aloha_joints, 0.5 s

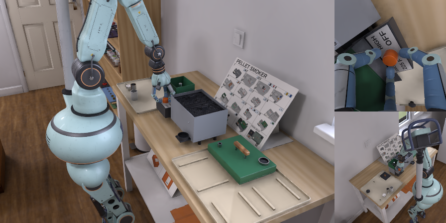R joints -1 12 142 -3 11 -116, 346 1 107, 19 -1 -98, -48 87 -10, 39, tips 0 -27 146, 23 14 146, -24 14 146. Torso joints 321. Base. Camera -185 -1200 786, 36 79 -50, 91 -41 -1
[-0.009, 0.203, 2.480, -0.053, 0.195, -2.021, 0.27, 0.000, -0.027, 0.146, 0.023, 0.014, 0.146, -0.024, 0.014, 0.146, 0.321, 0.000, 0.000, 0.000]

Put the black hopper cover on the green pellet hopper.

[-0.017, -0.025, 2.390, -0.016, 0.526, -2.024, 0.28, 0.000, -0.028, 0.146, 0.024, 0.014, 0.146, -0.024, 0.014, 0.146, 0.321, 0.000, 0.000, 0.000]
